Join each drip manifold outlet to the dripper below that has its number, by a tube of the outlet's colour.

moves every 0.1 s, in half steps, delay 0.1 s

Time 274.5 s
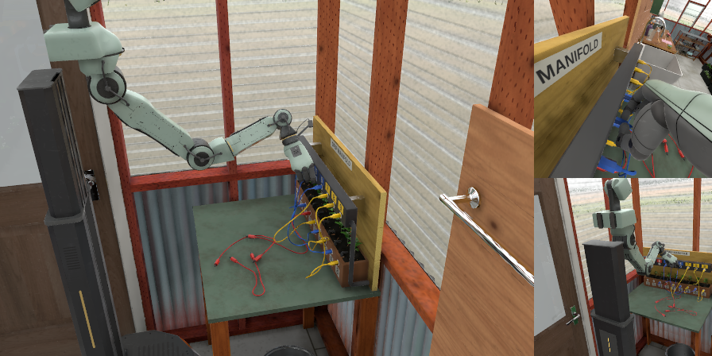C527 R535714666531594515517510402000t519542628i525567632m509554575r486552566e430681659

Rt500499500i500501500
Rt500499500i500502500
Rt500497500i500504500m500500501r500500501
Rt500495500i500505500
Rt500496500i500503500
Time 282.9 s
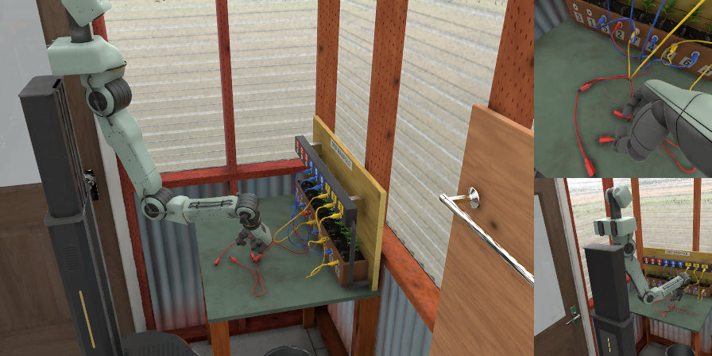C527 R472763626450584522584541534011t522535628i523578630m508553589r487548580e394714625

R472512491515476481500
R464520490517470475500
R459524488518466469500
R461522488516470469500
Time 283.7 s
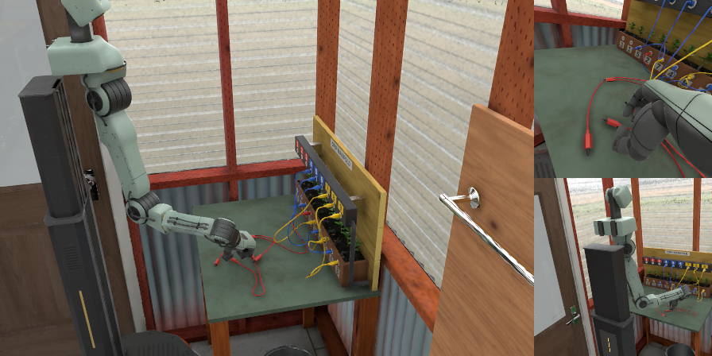C527 R460771622475594524573501569011t522535628i523578630m508553589r487548580e380717626

R498508498
hold
R500502500
hold
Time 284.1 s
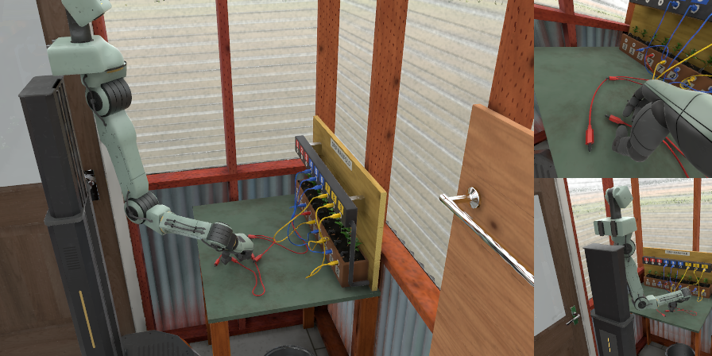C527 R459772622477594525572500569011t522535628i523578630m508553589r487548580e380717626

hold
R502506510500498500500
R505514522
R505520524500498500500
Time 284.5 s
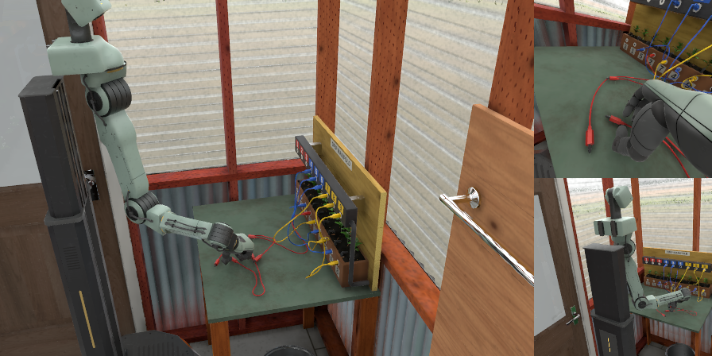C527 R460773623476594525572500570011t522535628i523578630m508553589r487548580e380717626

R505524520500498500500
R503524514
R502522506500498498500
R500516502
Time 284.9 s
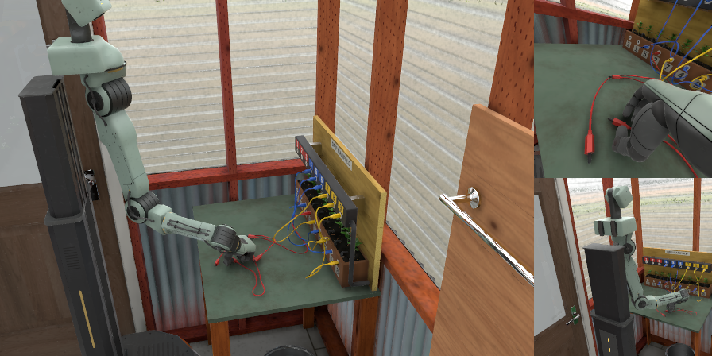C527 R461779627476594524571500571011t522535628i523578630m508553589r487548580e380717627

R500510500
R500506500
R500504500
hold
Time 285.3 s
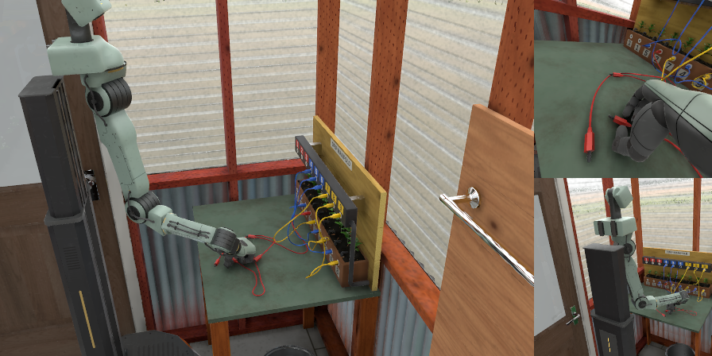C527 R461781627476594524570499571011t522535628i523578630m508553589r487548580e380717627

Rt501500501
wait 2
R498498500t500503500i500497500
R498496502t500504500i501495500
R500496502t500504500
R500496500i501495500
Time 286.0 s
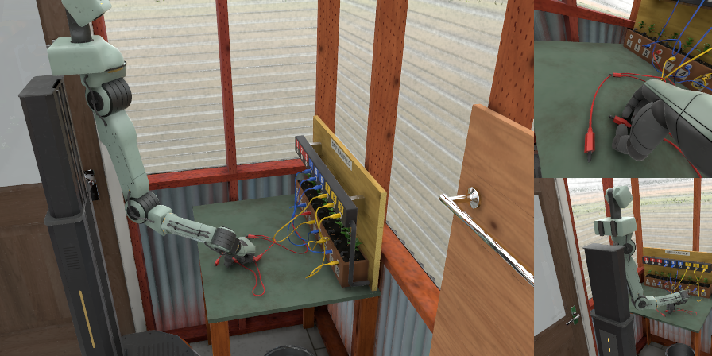C527 R461780628476594524570500571005t523539629i524573630m508553589r487548580e380717627

Ri500495500
Rt499502500i500495500
R500498500t499503500i500495500
Rt500504500i501495500
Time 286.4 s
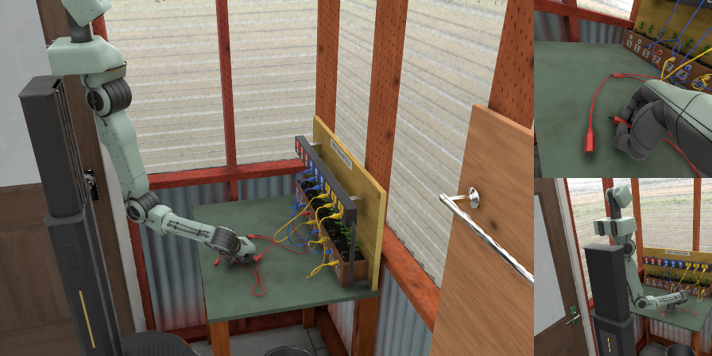C527 R461780627476594524570499571001t522541629i524568631m508553589r487548580e380717627

R500498500t500500499i500499499
R500494500t502508495i502492494m500500498r500500498
R500490500t502517490i503484489m500500496r500500496
R500486500t503523487i504479486
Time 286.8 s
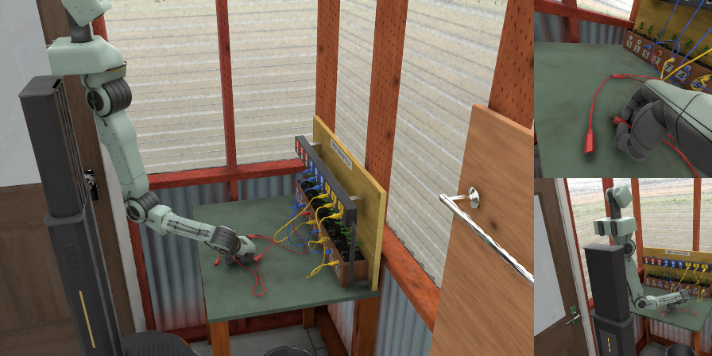C527 R461778627476594524570499571000t523542628i525567630m508553587r487548578e380717627

R500480500i504479486m500500496r500500496
R500478500t503523487i503478485m500500496r500500497
R500486500m500500496r500500497
R500494500m500500496r500501497
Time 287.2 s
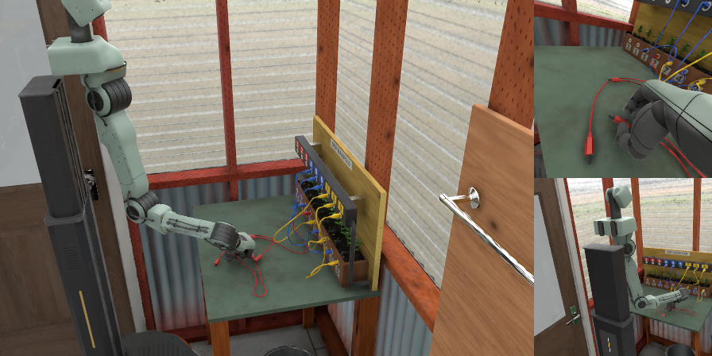C527 R461775627476594524570499571000t522542628i525567631m508553582r487548573e380717627

hold
Rm500500497r500501497
Rm500500497r500501497
hold
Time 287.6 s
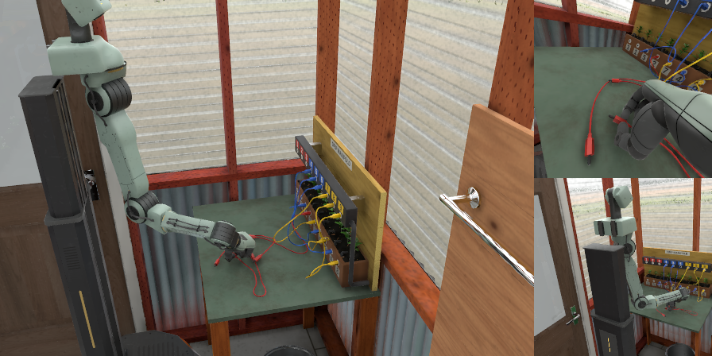C527 R461774627476594524570499571000t522542628i525567631m508553578r487550569e380717627

R500496500m500501498r500501498
R502482502504504502500
R502464502506508502500
R502442500510510502500
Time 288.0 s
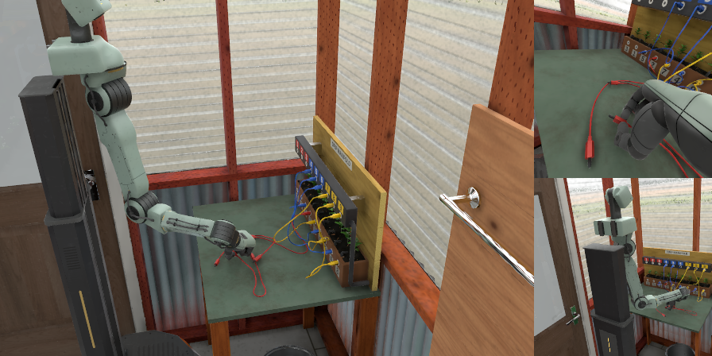C527 R461771628476593526572499570000t522542628i525567631m508554576r487551568e380717627

R500422498514514503500
R498406496518516503500
R494394494522518505500
R492388494522518505500
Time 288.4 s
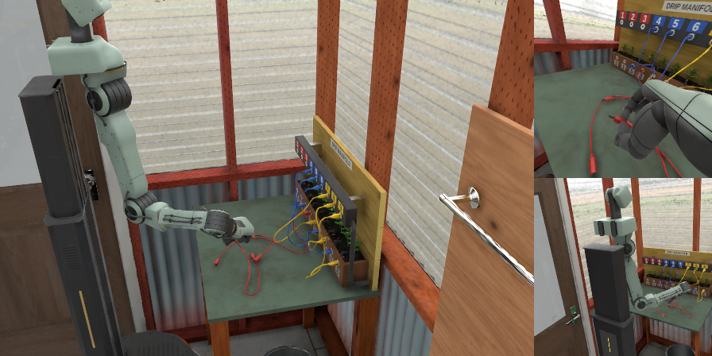C527 R461753628478589539579493561000t522542628i525567631m508554576r487551568e379717627

R490386496522518503500
R492386500524516503500
R494388502524514503500
R496388506524514501500
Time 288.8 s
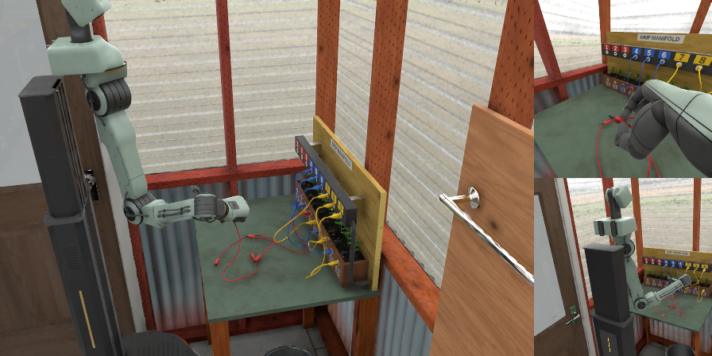C527 R459724628484580558587485546000t522542628i525567631m508554576r487551568e379717624

R496388508524514501500
R495388512522512503500
R495386512520510503500
R495386512518508503500
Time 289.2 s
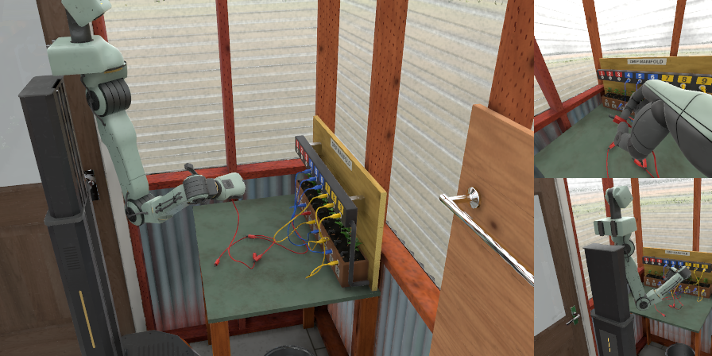C527 R458699630489570570592479535000t522543628i525567631m508554576r487551568e383716621

R495388514518506505500
R495388518518504505500
R493388522516500507500t504522487i504477483r500501500
R490390532515498511500
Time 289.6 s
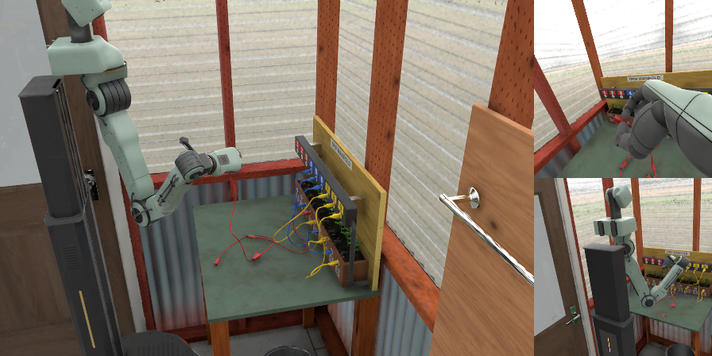C527 R457674634489562578593480529000t522542628i525567631m508554576r487551567e392713613

R486394541515496513500
R483400551515492515500
R481406557513488517500
R479410563513486519500
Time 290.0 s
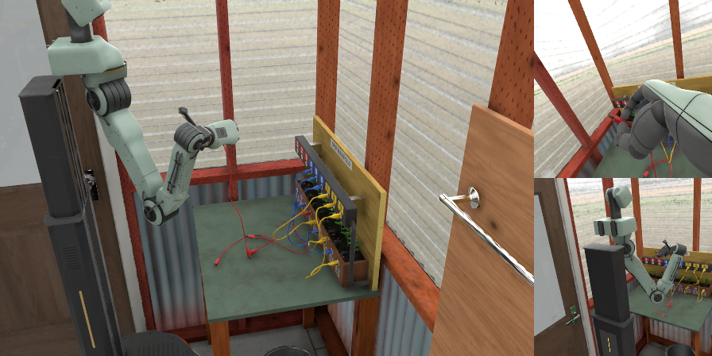C527 R452651645478552582594487533000t522542628i525567631m508554576r487552567e406706607

R479412565513486521500
R479414569511486523500
R478422577509488522500
R478450589505490522500
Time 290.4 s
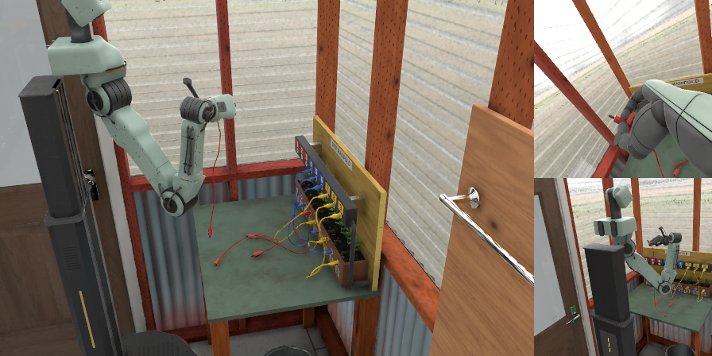C527 R448634659464543583591498541000t522542628i525567631m508554576r487552567e419698606

R477484599503492522500
R483526597501496520500
R492564588497502518500
R503588568495508516500
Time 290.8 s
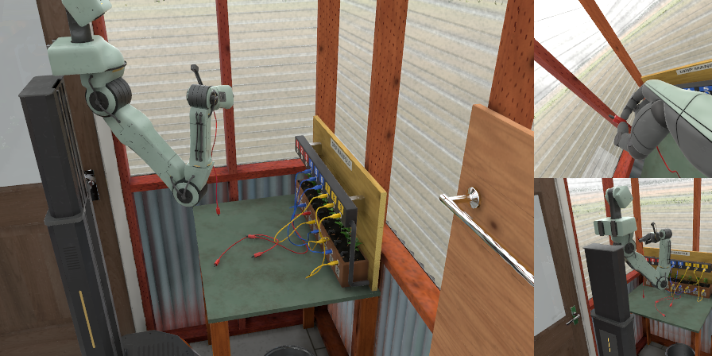C527 R443636682453535581588514545000t522542628i525567631m508554576r487552567e423699623

R511598553491514512500
R528602541488518509500
R544600536486522507500
R560590537484526507500
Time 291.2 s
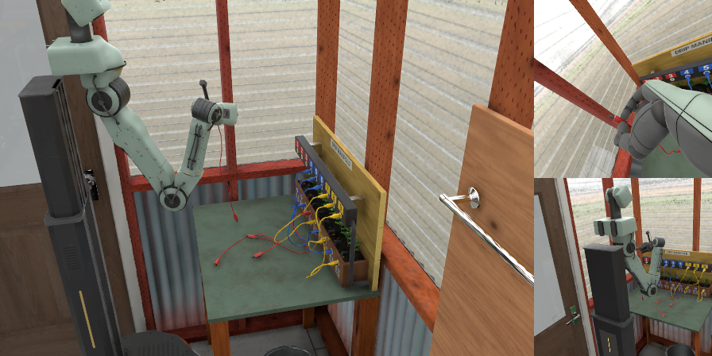C527 R449657693459537584591524533000t522542628i525567631m508554576r487552567e407710634

R572578538482530505500t505522488
R580570538482534505500
R584566540480536505500
R584566538480536503500
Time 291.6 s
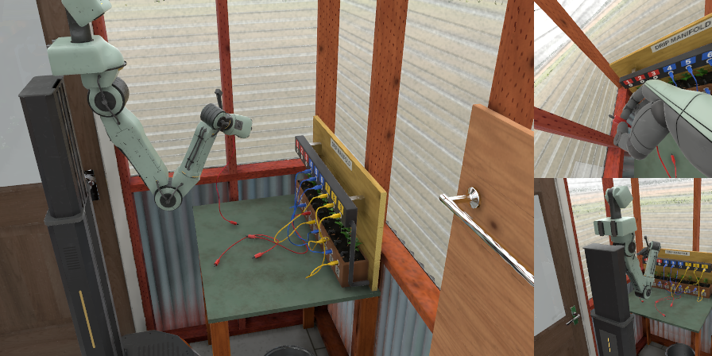C527 R464671701474545586594532512000t523542628i525567631m508554576r487552567e403711639

R582570536480536503500
R574580534478538505500
R565588529476538505500
R551598522476538505500
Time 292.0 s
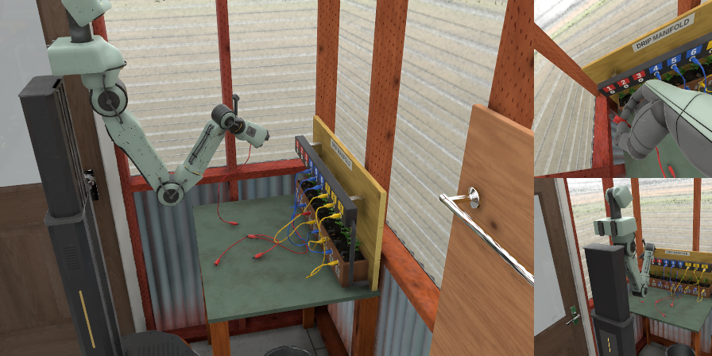C527 R484689710496559581591535479000t523542628i525567631m508554576r487552567e401711648

R541604518478538505500
R533610514478538505500
R529612511478536507500
R528614509478536507500
